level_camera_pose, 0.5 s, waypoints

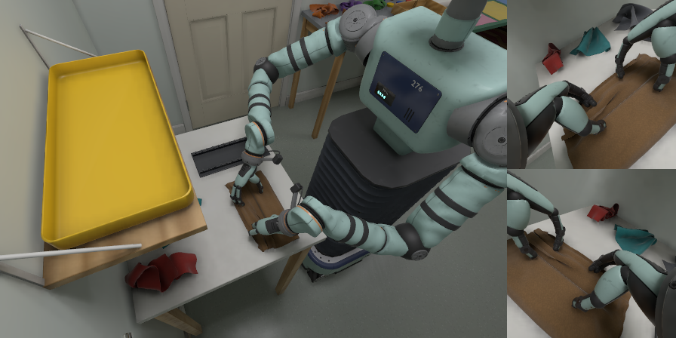R 13 689 403, 32 92 -24, -84 16 -53, 59, tips 13 5 105, 17 73 105, 5 79 105. L 56 690 309, 4 92 40, 95 -16 27, 34, tips 13 -19 104, 17 -61 105, 4 -71 104. Base. Camera 709, 2 80 59, 100 -3 0
R503672351532592476416516447059t500500500i500500500m500500500 L514672327504592540595484527034t500500500i500500500m500500500 B500500500

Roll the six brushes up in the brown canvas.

R502673350536591478417520447045t500506500i500493500m499492501 L512673327508591541594480526043t499508500i500493500m499504501
